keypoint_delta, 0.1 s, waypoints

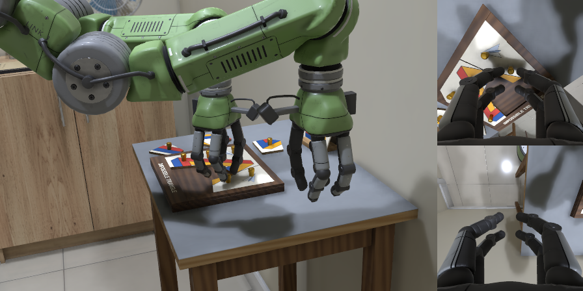R 127 357 716, 0 100 0, -30 0 95, 20, tips 19 -18 147, 18 18 146, -18 17 146, -18 -17 146. L -22 421 931, 0 100 -1, -53 -1 -85, 19, tips 18 18 147, 18 -17 146, -18 -17 146, -18 17 146. Base. Camera 462, -2 37 93, 100 6 0

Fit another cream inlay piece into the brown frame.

R499500501501500504503500495t500500500i500500500m500498499r500500500 L530480560511500491489500509t500500500m500499500r500500500 B500500500
